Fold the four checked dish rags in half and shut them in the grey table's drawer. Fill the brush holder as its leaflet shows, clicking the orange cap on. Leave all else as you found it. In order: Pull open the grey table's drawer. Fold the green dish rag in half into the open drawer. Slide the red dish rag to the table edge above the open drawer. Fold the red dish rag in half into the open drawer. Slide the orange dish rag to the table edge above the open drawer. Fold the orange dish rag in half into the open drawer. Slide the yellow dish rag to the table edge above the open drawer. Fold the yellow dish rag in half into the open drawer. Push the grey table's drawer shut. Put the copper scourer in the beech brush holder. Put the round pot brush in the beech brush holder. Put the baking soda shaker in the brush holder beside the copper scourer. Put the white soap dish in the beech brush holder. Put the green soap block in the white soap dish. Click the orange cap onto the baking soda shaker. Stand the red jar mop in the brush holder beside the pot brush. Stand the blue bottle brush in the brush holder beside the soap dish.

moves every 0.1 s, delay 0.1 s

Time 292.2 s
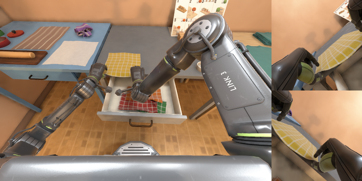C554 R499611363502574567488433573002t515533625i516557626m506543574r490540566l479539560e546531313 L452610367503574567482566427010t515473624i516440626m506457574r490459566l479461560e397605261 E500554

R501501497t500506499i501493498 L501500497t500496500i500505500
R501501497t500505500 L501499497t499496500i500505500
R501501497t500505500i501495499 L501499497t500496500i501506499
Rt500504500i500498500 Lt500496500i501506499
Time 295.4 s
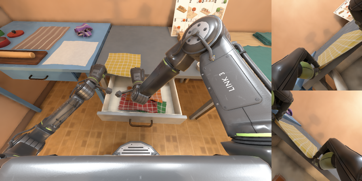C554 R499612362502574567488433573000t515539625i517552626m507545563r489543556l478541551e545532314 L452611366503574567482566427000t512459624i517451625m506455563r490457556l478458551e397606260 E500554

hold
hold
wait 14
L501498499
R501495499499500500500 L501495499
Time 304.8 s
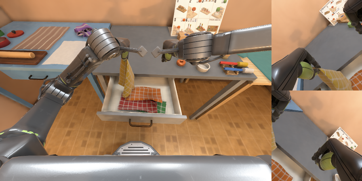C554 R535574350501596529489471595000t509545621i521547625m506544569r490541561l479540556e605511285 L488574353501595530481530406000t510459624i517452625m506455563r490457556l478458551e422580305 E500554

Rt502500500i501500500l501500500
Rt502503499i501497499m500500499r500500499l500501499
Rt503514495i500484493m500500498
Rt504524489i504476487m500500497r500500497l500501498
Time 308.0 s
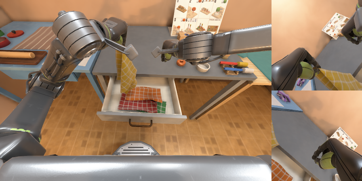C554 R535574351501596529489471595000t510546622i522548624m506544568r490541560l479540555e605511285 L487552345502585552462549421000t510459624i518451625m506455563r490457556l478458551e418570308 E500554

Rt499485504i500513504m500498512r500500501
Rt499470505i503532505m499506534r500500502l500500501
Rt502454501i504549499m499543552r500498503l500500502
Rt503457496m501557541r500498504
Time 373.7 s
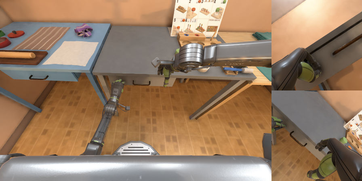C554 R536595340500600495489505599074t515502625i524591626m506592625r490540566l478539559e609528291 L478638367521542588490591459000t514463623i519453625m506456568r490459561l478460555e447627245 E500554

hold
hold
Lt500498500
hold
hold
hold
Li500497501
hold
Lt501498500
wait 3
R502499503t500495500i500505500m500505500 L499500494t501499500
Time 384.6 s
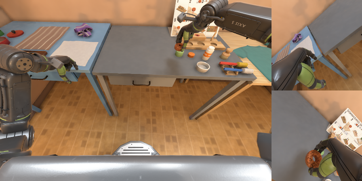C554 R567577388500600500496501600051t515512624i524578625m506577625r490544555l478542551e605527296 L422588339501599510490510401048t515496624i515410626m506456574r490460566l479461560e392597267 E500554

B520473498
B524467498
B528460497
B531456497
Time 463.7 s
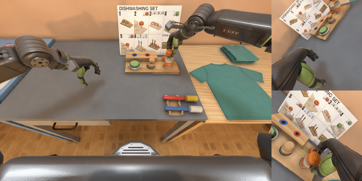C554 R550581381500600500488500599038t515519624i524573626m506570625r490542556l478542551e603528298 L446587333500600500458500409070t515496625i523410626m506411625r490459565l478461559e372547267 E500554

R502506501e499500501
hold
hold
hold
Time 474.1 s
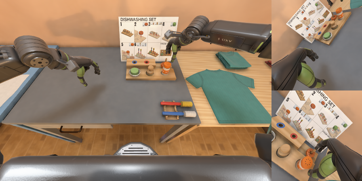C555 R554592380500600500489500599067t515506624i524588626m506587625r490540566l479539560e606533297 L447589332501600500457500410070t515496625i523410626m506411626r490459565l478461559e374548266 E500554

B486460501
B484450501
B481444501
B481444501
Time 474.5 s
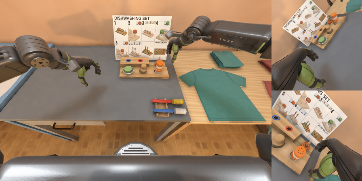C554 R557593380500600500489500599067t515506624i524588626m506587625r490540566l479539560e609534296 L450590332501600500457500410070t515496625i523410626m506411626r490459565l478461559e377550267 E500554

B482446501
B484452501
B486461501
L498500499 B491473500
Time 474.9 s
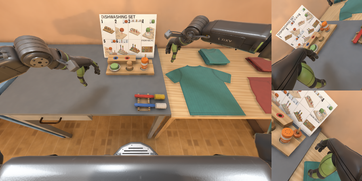C555 R553593382499600500490500599067t515506624i524588626m506587625r490540566l479539560e603534298 L446590334500600500457500410070t515496625i523410626m506411626r490459565l478461559e372550269 E500554

B496486500
hold
hold
hold
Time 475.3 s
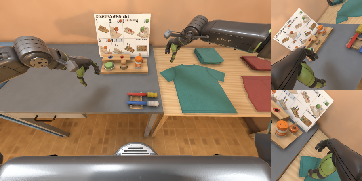C554 R552592381499600500490500599067t515506624i524588626m506587625r490540566l479539560e601534298 L445589334500600500456500410070t515496625i523410626m506411626r490459565l478461559e370549269 E500554

hold
hold
hold
hold
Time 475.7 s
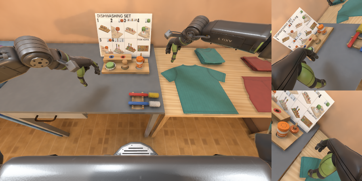C555 R549594382500600500492500600067t515506624i524588626m506587625r490540566l479539560e599535297 L442591336500600500455500411070t515496625i523410626m506411626r490459565l478461559e367551272 E500554

hold
R499499499
Lm500502500
R502499499501499500500 L505499499500499500500t500490500i500509500m500511500
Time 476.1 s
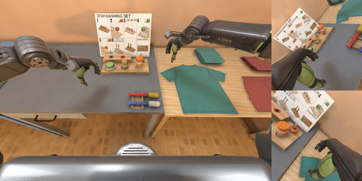C555 R549594382500600500491500600067t515506624i524588626m506587625r490540566l479539560e598535297 L441591336500600500455500411070t515496625i523410626m506411626r490459565l478461559e366551273 E500554

R503499500502499500500 L512500499
R504499500504498501500 L519501499500498500500t500491500i500509500m500505500
R505499501505497501500 L525502499500496500500t500498500m500502500
R507499502505497501500 L530503499500495500500t500501500i500500499m500502500
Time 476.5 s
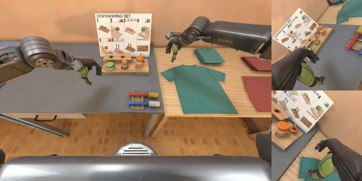C555 R550594382499600503490497599067t515506624i524588626m506587625r490540566l479539560e600536297 L446591336500600500457500410051t515486625i523419626m506421626r490459565l478461559e368551277 E500554

R507499502506496501500 L533505499500495501500t500494499i500503499m500505499r500500499l501500499
R507499501507496501500 L534505499500495501500t500500499i500501500m500501500r500500501l501500500
R506499501507496502500 L534505499500495500500t500499500m500499500
R505499501507496502500 L534506499501495500500t500502500l500500501e528501532
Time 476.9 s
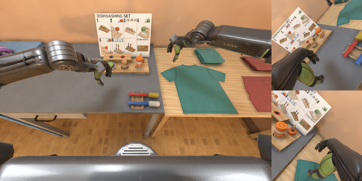C555 R552594384498599512484488598067t515506624i524588626m506587625r490540566l479539560e603537293 L459594336500600500463500407045t515483624i523422625m506424625r490459565l479461559e377551290 E500554

R504499501507495501500 L533506499501495500500e530499530
R504499500506496501500 L533506499500495500500m500499500
R504499500506496501500 L533506499500495500500
R504500500506496501500 L533507499500495500500
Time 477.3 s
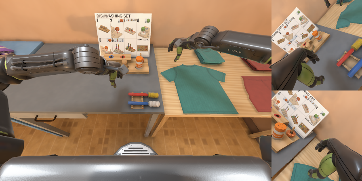C555 R554593385495598521478478595067t515506624i524588626m506587625r490540566l479539560e607540290 L474597336500600500471500404048t515485624i523422626m506422625r490459566l479461560e390552303 E500554

R503499500505497501500 L534507498500496500500
R502499500504497502500 L535507498500496500500
R502499500504497502500 L536507498501495500500
R502500500504497501500 L536508498501495500500e541504516
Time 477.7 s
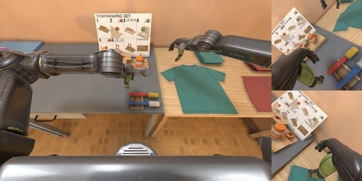C555 R556594386492596528474471592067t515506624i524588626m506587625r490540566l479539560e609542288 L489600335500600499477499403048t515485624i523422626m506422625r490459566l479461560e406554312 E500554

R501500500504497501500 L535509498500496500500e540502513
R501499501504497501500 L534510498500496500500
R502501500504497501500 L532511497500495500500
R501498500504497502500 L529510497501495499500
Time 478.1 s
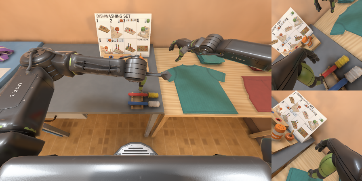C555 R556594387489594533471465589067t515506624i524588626m506587625r490540566l479539560e610544286 L504605335499600500484500401048t515485624i523422626m506422625r490459566l479461560e423556318 E500554

R501500499504497502500 L526513497501496500500
R501499500504498501500 L522515498500497500500
R501499500503498501500 L517516498500497500500
R500499499502498501500 L511516498
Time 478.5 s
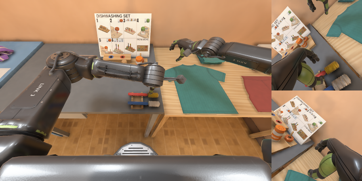C555 R557594387486591538468459585067t515506624i524588626m506587625r490540566l479539560e611545285 L516610334499600500490500400048t515485624i523422626m506421625r490459566l479461560e437560319 E500554

L507516498500499499500
R499499499501500500500 L504510498e506505499
Le503499500
L499499499501500500500
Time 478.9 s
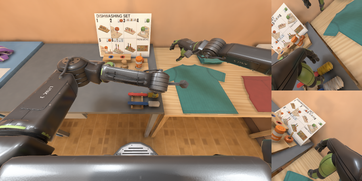C555 R558594388484590540467457584067t515506624i524588626m506587625r490540566l479539560e612546284 L520617333500600500492500400048t515485624i523422626m506421625r490459566l479461560e441564318 E500554

L499499499
hold
hold
R498498499
R497498498 L497499499
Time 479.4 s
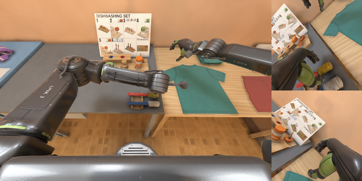C555 R558594388484590540467457584067t515506624i524588626m506587625r490540566l479539560e612546284 L520617333500600500492500400048t515485624i523422626m506421625r490459566l479461560e442563318 E500554

R497498498
hold
hold
L500500500500499500500
L500502502500499501500
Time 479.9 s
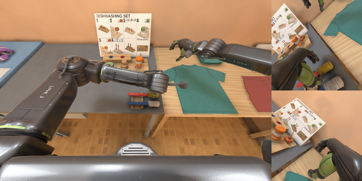C555 R557594387484590540467457584067t515506624i524588626m506587625r490540566l479539560e612546284 L520617333500600500492500400048t515485624i523422626m506421625r490459566l479461560e441563318 E500554

L500504503500499502500
L501506503500498502500
L501508503500498502500
L500509503500498503500
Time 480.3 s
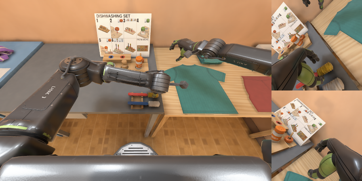C555 R557594387484590540467457584067t515506624i524588626m506587625r490540566l479539560e612546284 L520619335497600500494500400048t515485624i523422626m506421625r490459566l479461560e443564318 E500554

L499509501500498502500
L499508500
L499509499
L499509499
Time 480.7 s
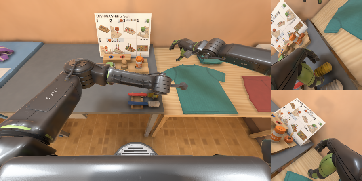C555 R557594387484590540467457584067t515506624i524588626m506587625r490540566l479539560e612546284 L520623336495600500497500400048t515485624i523422626m506421625r490459566l479461560e445566318 E500554

L499509499
L499508499
L499506499
L499504499
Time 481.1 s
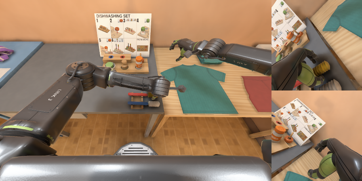C555 R557594387484590540467457584067t515506624i524588626m506587625r490540566l479539560e612546284 L521628336495600500497500400048t515485624i523422626m506421625r490459566l479461560e446569317 E500554

hold
hold
hold
Lt500488500i500512500m500512500
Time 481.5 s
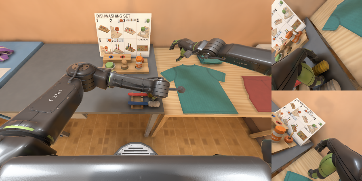C555 R557594387484590540467457584067t515506624i524588626m506587625r490540566l479539560e612546284 L520629336495600500497500400048t515485624i523422626m506421625r490459566l479461560e446569317 E500554

hold
Lt500489500i500514500m500513500
Lt500493500i500502499m500506499
Lt500496499i500504499m500502499r500500499
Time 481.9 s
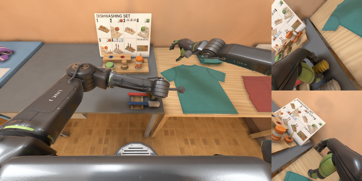C555 R557594387484590540467457584067t515506624i524588626m506587625r490540566l479539560e612546284 L520629336495600500497500400028t515476625i524433626m507433626r490459566l479461560e446569317 E500554

Lt501485496i499507497m499505497r500500497l500500498
Lt502477492i498512496m499510495
Lt503475492i498513496m499511495r500500497l501500497
Lt503475492i498515496m500513496r500500497
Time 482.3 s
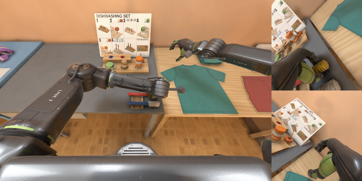C555 R557594387484590540467457584067t515506624i524588626m506587625r490540566l479539560e612546284 L520629336495600500497500400026t515474624i523434625m506434625r490459564l479461558e446569317 E500554

Lr500500497l501499498
Lr500500497l500500498
Lm499512495r500500497l500500498
hold
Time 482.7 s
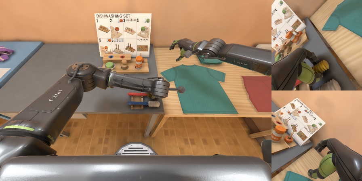C555 R557594387484590540467457584067t515506624i524588626m506587625r490540566l479539560e612546284 L520629336495600500497500400026t515475624i523434626m507434625r490459560l479460555e446569317 E500554

L499498499i499514496r500499497l500499498
L499496499
L499492499
L499488499r499499499l500499498
L499487499e502490502
